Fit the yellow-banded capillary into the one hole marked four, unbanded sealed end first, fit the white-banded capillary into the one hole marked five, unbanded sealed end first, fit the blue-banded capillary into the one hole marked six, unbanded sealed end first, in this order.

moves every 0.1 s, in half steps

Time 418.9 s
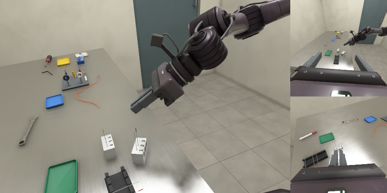C530 R489565350421561502503500600005e584534420 L520520254454524586589511545110e632503220

R559500509500526500500
R542498506501518499500
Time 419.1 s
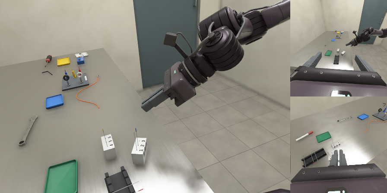C530 R495565351421561510513500599005e586539419 L520519254454524586589511545110e632503220

R525498503501510499500
R514500503
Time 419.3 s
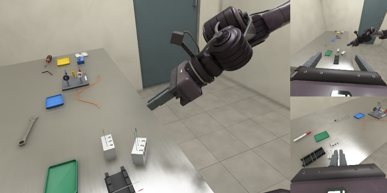C530 R498565352422561513516500599005e587541417 L520519254454524586589511545110e632503220

R507502502500502500500
hold
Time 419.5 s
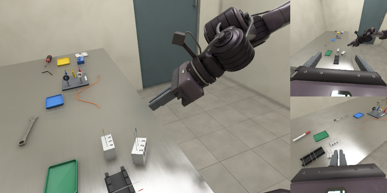C530 R499565352422561514517500599005e587541417 L520520254454524586589511545110e632503220

hold
hold
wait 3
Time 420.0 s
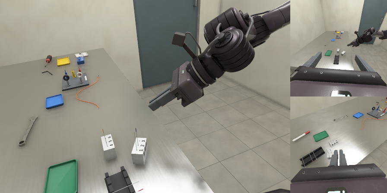C530 R499565352422561514517500598005e587541417 L520520254454524586589511545110e632503220

R499498493
R496500482
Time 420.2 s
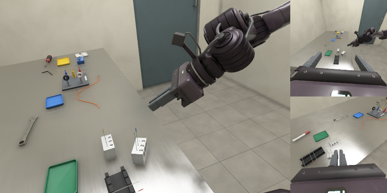C530 R498565351422562514517500598005e587541417 L520519254454524586589511545110e632503220

R489504466
R484510454
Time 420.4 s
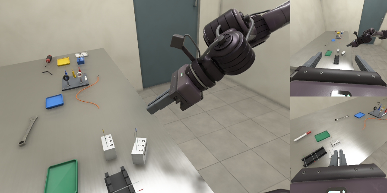C530 R497566348422562514517500598005e585540414 L520519254454524586589511545110e632503220

R480512453500498500500
R477518461
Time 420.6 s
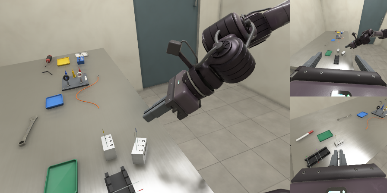C530 R494568342422562514517499599005e583537409 L520520254454524586589511545110e632503220

R473530481
R472538497
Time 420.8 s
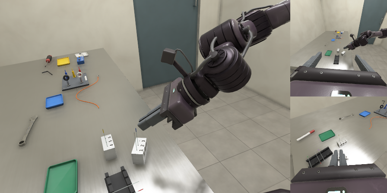C530 R491571339423562514517499599005e581535406 L520520254454524586589511545110e632503220

R473538507
R479532507
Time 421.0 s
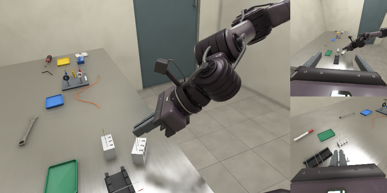C530 R488576340422562514517499599005e580533405 L520520254454524586589511545110e632503220

R487520504
R493510501
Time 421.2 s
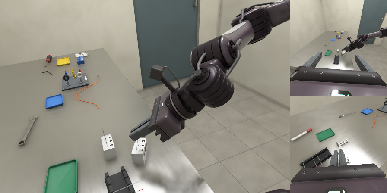C530 R486578340422562514517499599005e580533404 L520520254454524586589511545110e632503220

hold
R501500501
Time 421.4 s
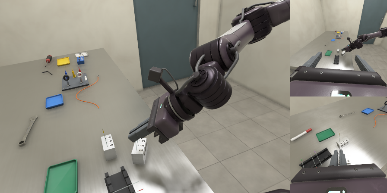C530 R485579340422562513517499599005e580532404 L520520254454524586589511545110e632503220

hold
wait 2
R504498501499500501497
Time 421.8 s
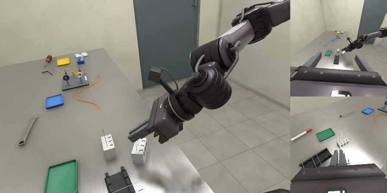C530 R485579340422562513517499599005e580532404 L520520254454524586589511545110e632503220

hold
R503498503500500500500
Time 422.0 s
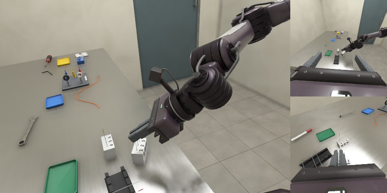C530 R485579340422561513517500599005e580533404 L520520254454524586589511545110e632503220

hold
hold
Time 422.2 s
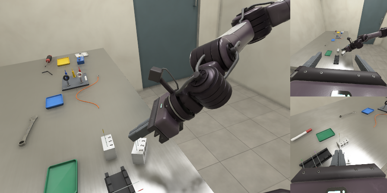C530 R485579340422561513516500599000e580533404 L520520254454524586589511545110e632503220

hold
hold
hold
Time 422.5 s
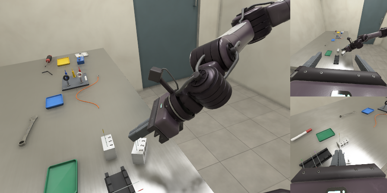C530 R485579340422561513516500599000e580533404 L520520254454524586589511545110e632503220

R503492500
R503484500
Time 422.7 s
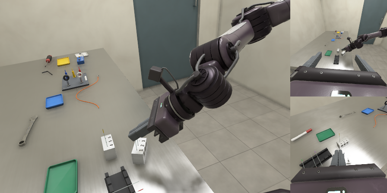C530 R485578340422562513517500599000e580532404 L520520254454524586589511545110e632503220

R503470500
R503460503
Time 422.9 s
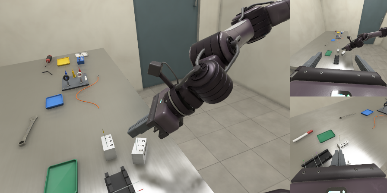C530 R485575340422561513517500599000e579532404 L520520254454524586589511545110e632503220

R503454503
R501452501
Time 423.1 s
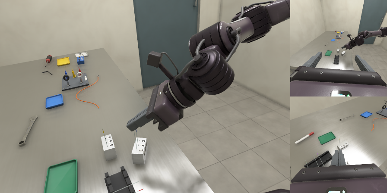C530 R485570340422561513517500599000e579532405 L520519254454524586589511545110e632503220

R497464503500498500500
R494478506500492500500
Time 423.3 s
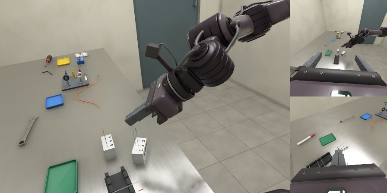C530 R484566340422562512515500599000e579531404 L520520254454524586589511545110e632503220

R490488507500482500500
R487492507500472500500
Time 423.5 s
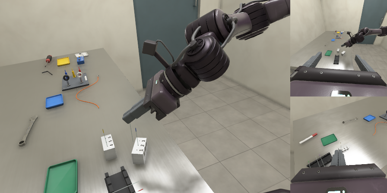C530 R483565341421562505507500600000e579530407 L520520254454524586589511545110e632503220

R489496505500466500500
R490496504499466501500
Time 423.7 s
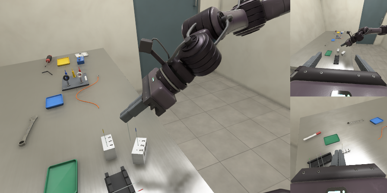C530 R481565341421562495493500600000e579528412 L520519254454524586589511545110e632503220

R490498504499466501500
R489498503500466500500
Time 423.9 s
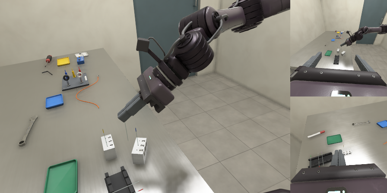C530 R480565342422561485480500598000e579526416 L520519254454524586589511545110e632503220

R490498504500472500500
R493498504500480500500
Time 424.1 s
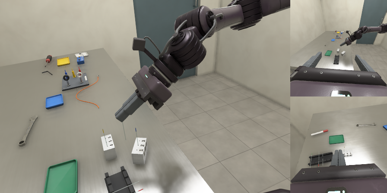C530 R479565342424561477471500596000e579525419 L520520254454524586589511545110e632503220

R499498504500488500500
R501498501
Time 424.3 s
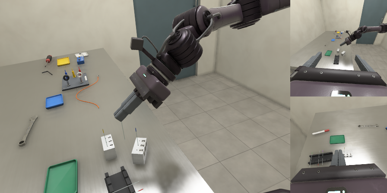C530 R478565342425562475468499595000e580524420 L520520254454524586589511545110e632503220

hold
hold
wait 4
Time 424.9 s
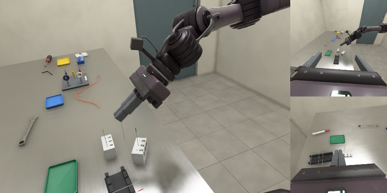C530 R478565342425562475468500595000e580524420 L520520254454524586589511545110e632503220

R493498507
R480500514
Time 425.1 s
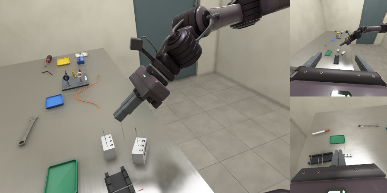C530 R477565342425562475468500595000e579524420 L520519254454524586589511545110e632503220

R461502521
R449504527
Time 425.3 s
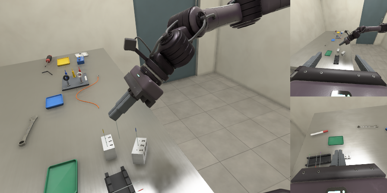C530 R473566344425562475468500595000e579523418 L520519254454524586589511545110e632503220

R453510526
R463518519
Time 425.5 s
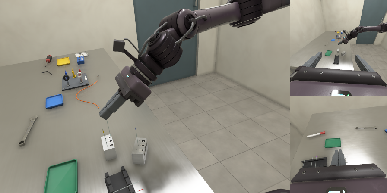C530 R467567347425562475468500595000e578522415 L520520254454524586589511545110e632503220

R480518511
R494512503
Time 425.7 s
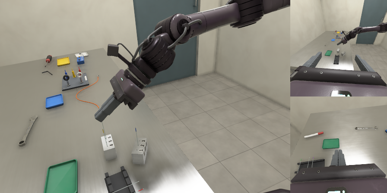C530 R464570348425562475468500595000e577522413 L520520254454524586589511545110e632503220

R501506501
R503502500
